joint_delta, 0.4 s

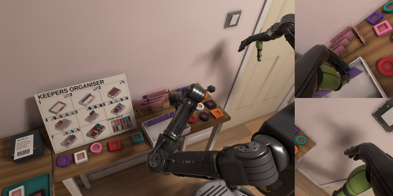R joints 72 65 -33 114 -107 102 -144, 450 -333 1077, 0 0 -100, 100 0 0, 96, tips 15 -12 123, 21 106 124, 4 106 125, -13 107 122, -28 104 102. L joints 48 32 -41 125 37 -105 48, 452 122 911, -1 0 -100, -99 15 1, 0, tips 15 -39 124, 24 -53 125, 6 -53 125, -10 -42 56, -22 -41 51. Torso joints 354. Base. Camera -24 613 1621, 61 -39 -69, -54 -84 -1

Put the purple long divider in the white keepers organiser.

L490502491505482507506500t501489496i499505498m499505497r500500500l501500500 B500500500
